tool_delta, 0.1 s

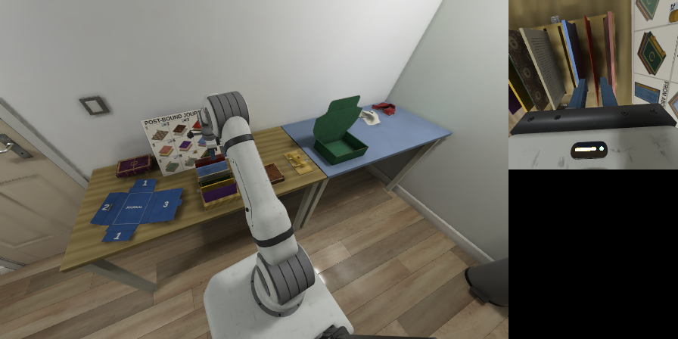R -222 612 679, -4 100 -4, -33 2 95, 23. Base. Camera 758, 0 72 69, 100 0 0

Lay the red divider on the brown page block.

R513502527498494494500 B500500500
